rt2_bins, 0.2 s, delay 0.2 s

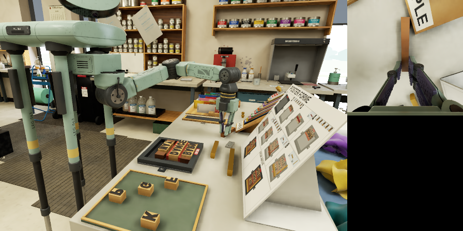R 729 118 24, 0 0 -100, 93 -36 0, 16. Base. Camera 787 -818 365, -29 91 -29, 95 31 2

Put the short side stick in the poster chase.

0 122 117 142 128 128 118 231 128 128 128
